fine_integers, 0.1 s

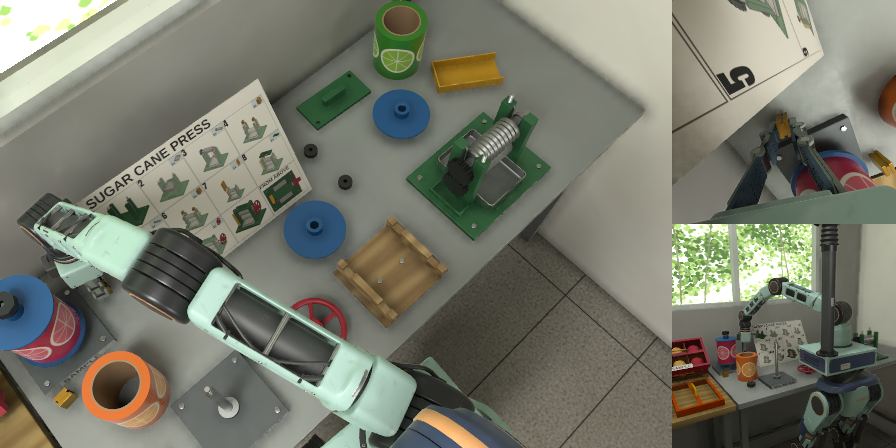R 624 266 820, 0 8 -100, -99 15 1, 19. Base. Camera 27 136 1982, 32 -25 -91, -62 -78 -1
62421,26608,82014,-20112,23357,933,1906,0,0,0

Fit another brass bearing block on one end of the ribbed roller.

62379,26501,83523,-20106,23352,927,1036,0,-10,0
